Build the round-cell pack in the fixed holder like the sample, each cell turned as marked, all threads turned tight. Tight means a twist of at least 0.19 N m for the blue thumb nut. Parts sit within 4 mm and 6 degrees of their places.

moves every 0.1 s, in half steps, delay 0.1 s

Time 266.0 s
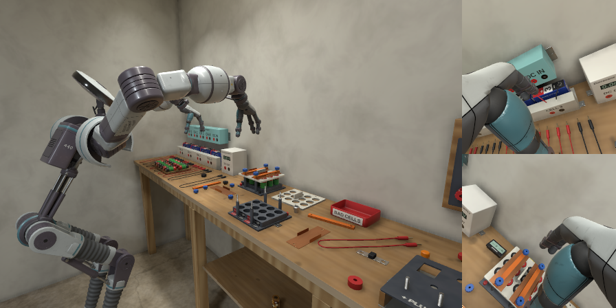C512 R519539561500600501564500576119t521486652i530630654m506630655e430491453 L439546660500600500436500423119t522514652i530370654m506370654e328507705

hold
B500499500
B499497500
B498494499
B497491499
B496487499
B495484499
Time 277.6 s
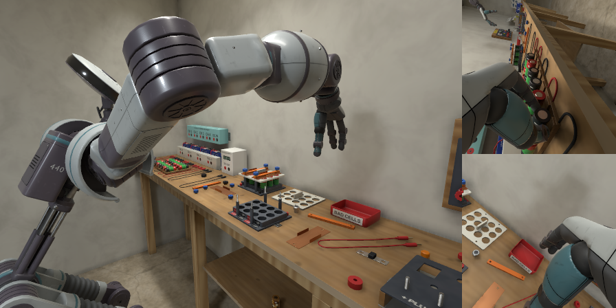C512 R576539445500600501570500572119t521486652i530630654m506630655e479491344 L353609707563570533444512582012t522462654i522413655m508445593e280555608

Lt504469487i506533489
Lt504464485i506536487m500500496
Lt504463484m500500496
Li506535487m500500496
L502504499m500500496
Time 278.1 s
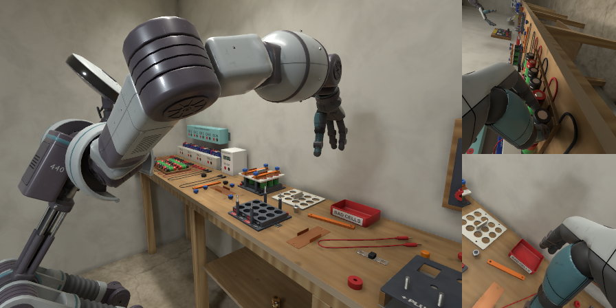C512 R576539445500600501570500572119t521486652i530630654m506630655e479491344 L353609707563570533443512582010t522461653i523416654m508445588e280555608

L503496498m500500496
L507484492
L518462477m500500496
L529442459t503467487i505531489
L544436435500502500500t504463484i506535487m500500497
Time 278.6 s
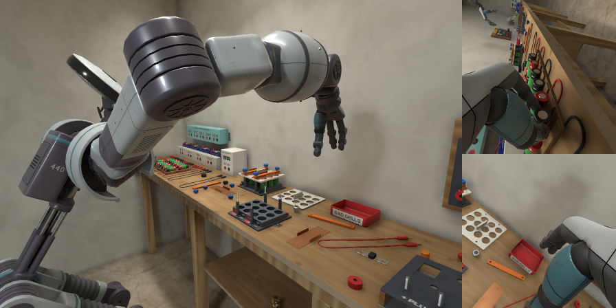C512 R576539446500600501570500572119t521486652i530630654m506630655e479491344 L355606705563571533443512582009t522461653i523416654m508445582e277553607

L559442417498502501500m500499498
L569454408497502502500
L572464402495500506500
L576470400490500510500
L577474399486502515500
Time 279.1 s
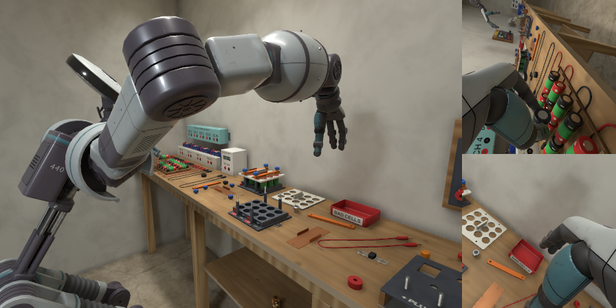C512 R576539445500600501570500572119t521486652i530630654m506630655e479491344 L371592683560573532443511581010t522461653i523416654m508444579e265547599

L579476398485502516500
L580478399486500518500
L580480399486500518500e520498517
L580482399484500519500e528498522
L579484398483500517500
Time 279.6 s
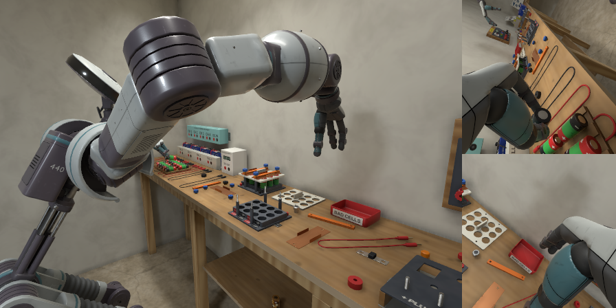C512 R576539445500600501570500572119t521486652i530630654m506630655e479490344 L394586653545586522440511579010t522460653i523416654m508444579e268546601

L579486398485502516500
L580486399486502518500
L578486400486500518500e562506537
L580488399486500518500e567500538
L580490399484500519500e576500539
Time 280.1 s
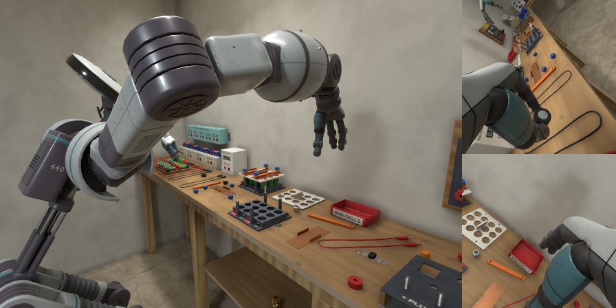C512 R576539445500600501570500572119t521486652i530630654m506630655e479490344 L412584628531595511438511578010t522460653i523416654m508444579e280547608

L580490399484500519500e586502539
L578490400486500518500e589502537
L578492400486500518500e596500533
L579494398486498518500e601498530
L580490399486498518500e603494526
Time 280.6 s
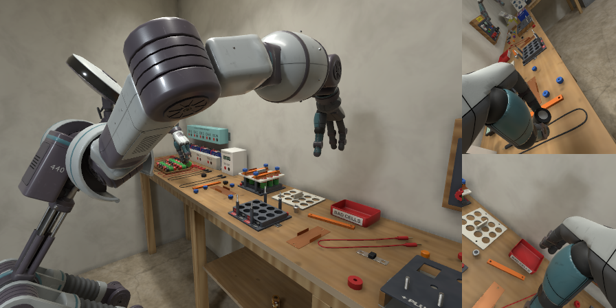C512 R576539445500600501570500572119t521486652i530630654m506630655e479490344 L435581597511599497436509576010t522460653i523416654m508444579e309547620

L579494398486500518500e613494522
L580494399486500518500e613496516
L580496399486500518500e614498510
L578496400485500516500e617494504
L578494400485500516500
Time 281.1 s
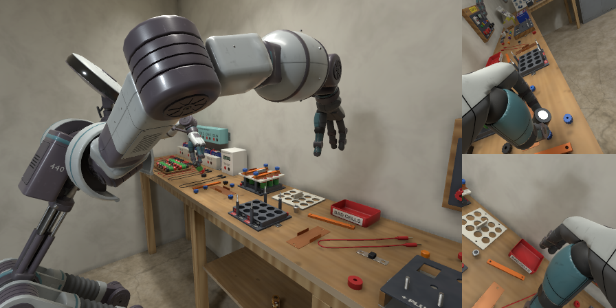C512 R576539445500600501570500572119t521486652i530630654m506630655e479491344 L456580569493599484434507575010t522460653i523416654m508444579e341545624

L579494398486498518500
L579498398486498518500e623498482
L580498399487498517500e617496477
L578498400487498517500e616500469
L578500400486500518500e616506462
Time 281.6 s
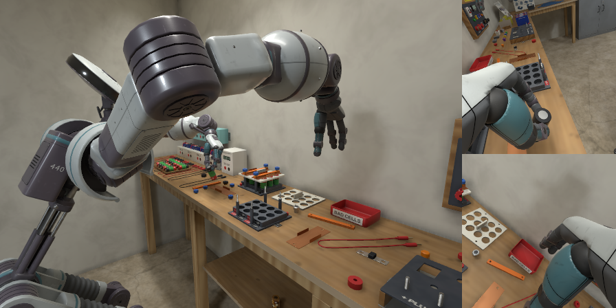C512 R576539445500600501570500572119t521486652i530630654m506630655e479490344 L474579544478594473432505573010t522460653i523416654m508444579e368545620

L578498400485500516500e616508455
L578500400486498518500e609510450
L577502399486498518500e611510441
L579500398487498517500e606514435
L578502400487498517500e600520430
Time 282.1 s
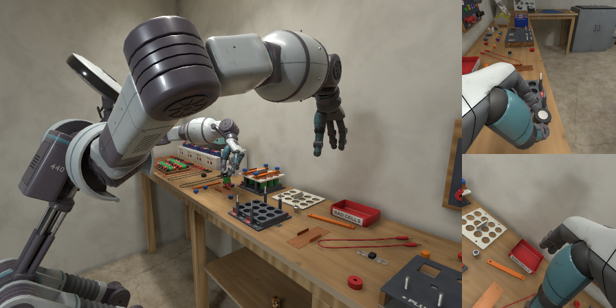C512 R576539445500600501570500572119t521486652i530630654m506630655e479490344 L497578514460583460431502573010t522460653i523416654m508444579e406547603

L573500404486498515500e591518428
L568502413488498514500e584514429
L553502434490498510500e562512442
L535500457493498508500e538510460
L516498481e514506482
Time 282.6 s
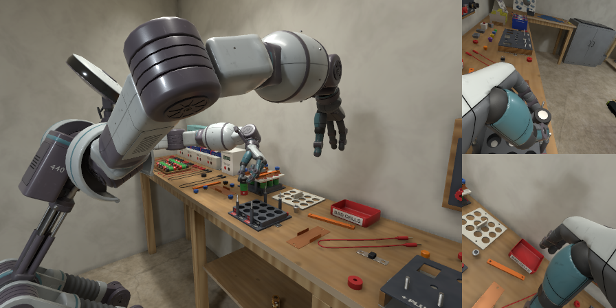C512 R576539445500600501570500572119t521486652i530630654m506630655e479490344 L514578491449572452431499572010t522460653i523416654m508444579e426551585

Le503500498
hold
hold
hold
hold
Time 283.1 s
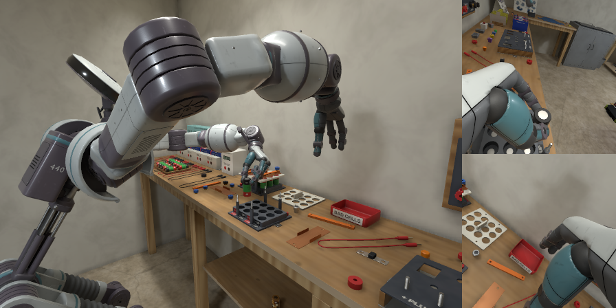C512 R576539445500600501570500572119t521486652i530630654m506630655e479491344 L515578489449571451430499572010t522460653i523416654m508444579e426551585

L500510500
L501522502
L501542502
L501556502e499526498
L500562500502500499500
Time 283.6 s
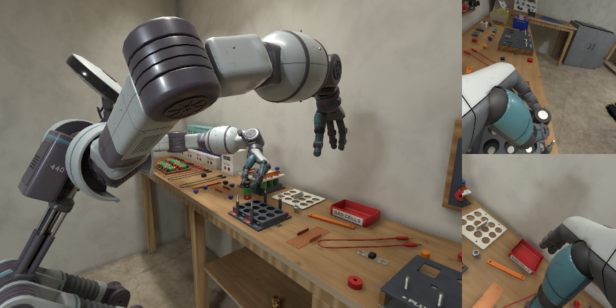C512 R576539445500600501570500572119t521486652i530630654m506630655e479491344 L515585489449571451430499572010t522460653i523416654m508444579e426555585

L498558501
L498548501
L500538500
L502524499
L500514500
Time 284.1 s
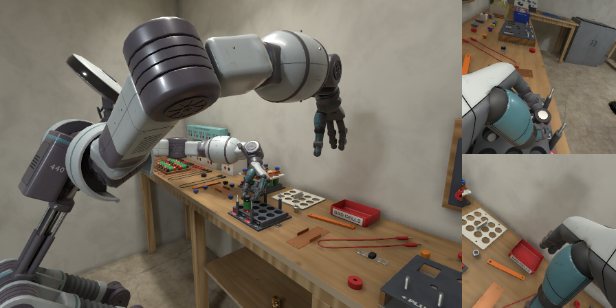C512 R576539445500600501570500572119t521486652i530630654m506630655e479491344 L515597490450572452430499572010t522460653i523416654m508444579e425562584

L500506500
hold
hold
hold
L500500500t502481494i502518495
Lt500501500i500501500
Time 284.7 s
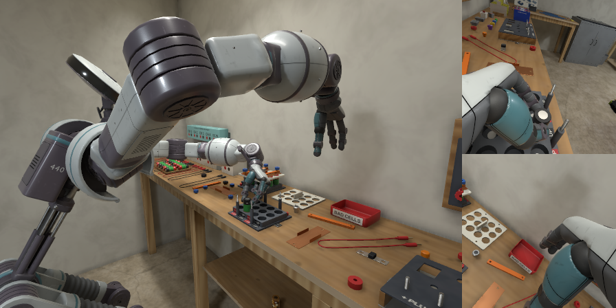C512 R576539445500600501570500572119t521486652i530630654m506630655e479491344 L515599489450572452430499572010t522460653i523416654m508444579e425563584

Li500499500
hold
Lt500499500i500499500
Lt500500499
Lt501504500i500496500m500500501
Lt500509500i499494500m500501506
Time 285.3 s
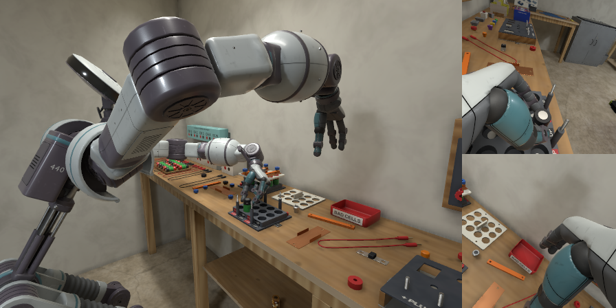C512 R576539445500600501570500572119t521486652i530630654m506630655e479491344 L515599489450572452430499572014t522463653i522413655m508444579e425563584

Lt500510500m500502509
Lt499506500i499498500m500502509
L500496500t500501500i500501500m500500507
L500488500i500503500m500499505e503486500
L495476506e496482508
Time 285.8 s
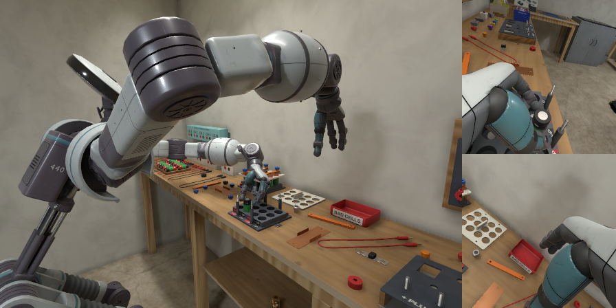C512 R576539445500600501570500572119t521486652i530630654m506630655e479491344 L515598489450572452430499572024t522472653i522409655m509446591e425562584

L485468521t500498500e484482519
L469466542t500490498i501508498m500500499e467484536
L452472567t500497499i500504499m500500501e447486553
L438482588t500496499i501507499m500500498e430494564
L430488598t500498500i500503500m500500497e421496565
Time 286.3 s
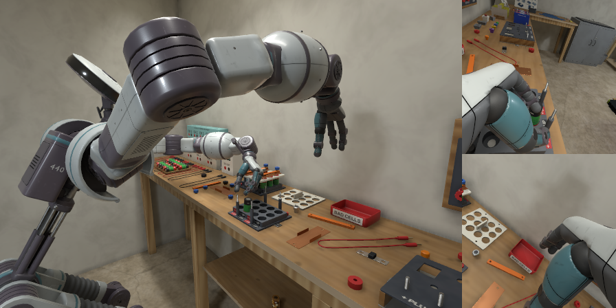C512 R576539445500600501570499572119t521486652i530630654m506630655e479491344 L507592500450572452430499571015t522466652i523414654m509446592e418558592

L427494600t500505501i500497501m500500501e414502563
L427498600i500497501e413504557
L427500600e413502551
L426500602500502500500e411500548
L424502600504502495500e409494545
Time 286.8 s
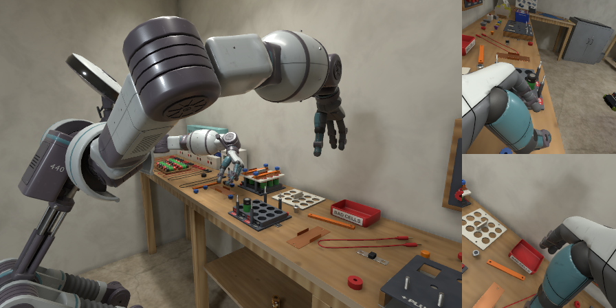C512 R576539445500600501570499572119t521486652i530630654m506630655e479491344 L488590527451572452430500571021t521471653i523413655m509446593e395558608

L424500600507502490500e402490542
L424498600511502485500e398490537
L423500598514500482500e393488534
L423498598516500481500e390486529
L422500600516502478500e388486523
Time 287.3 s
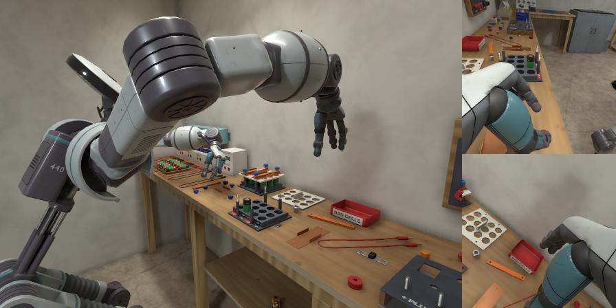C512 R576539445500600501570499572119t521486652i530630654m506630655e479491344 L468591554461582459430503571021t521471653i523413655m509446593e368556619

L423500598516502478500e387490516
L423500598516502478500e385492510
L423502598516502478500e386494504
L424502596515500479500e394494498
L424504596516500481500e395496492
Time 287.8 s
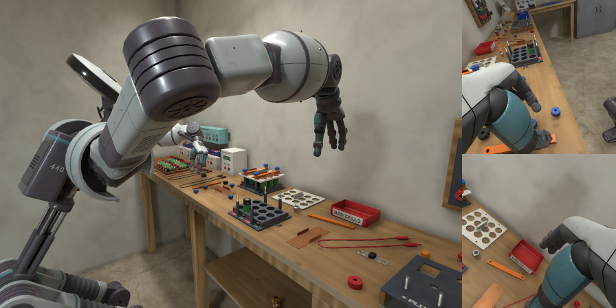C512 R576539445500600501570499572119t521486652i530630654m506630655e479491344 L446591583482595473431507572021t521471653i523413655m509446593e330553623

L424504596516502478500e396496487
L422504597516502478500e398494483
L422504597516500478500e403492479
L424504596516500478500e408494476
L424504596517500480500e413494472
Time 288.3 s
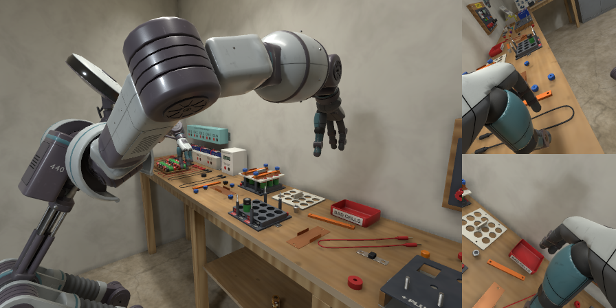C512 R576539445500600501570499572119t521486652i530630654m506630655e479491344 L426593610503599488434511574021t521471653i523413655m509446593e302552618

L422506597516500481500e419494470
L423508598515500479500e422496468
L425508597516500478500e426492467
L424508596516500478500e435488468
L424508596516500478500
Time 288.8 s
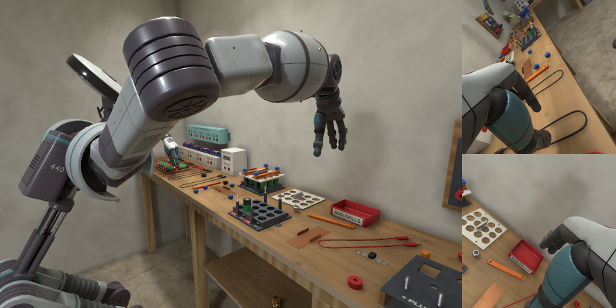C512 R576539445500600501570499572119t521486652i530630654m506630655e479491344 L406594637523597502436513576021t521471653i523413655m509446593e282550610

L424508596516500478500
L424510596517500480500
L422512597517500480500
L423512598516500478500
L425512597516500478500
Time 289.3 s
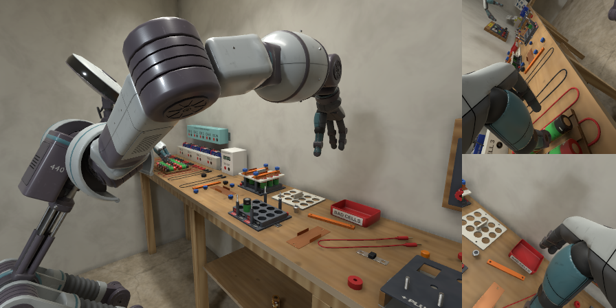C512 R576539445500600501570499572119t521486652i530630654m506630655e479491344 L385596663543589516440515578021t521471653i523413655m509446593e271549603

L424514596516500478500
L425518594516500478500e495500496
L429520592517498480500e501500502
L432520590517498480500e508508504
L443522574514500485500e515512507
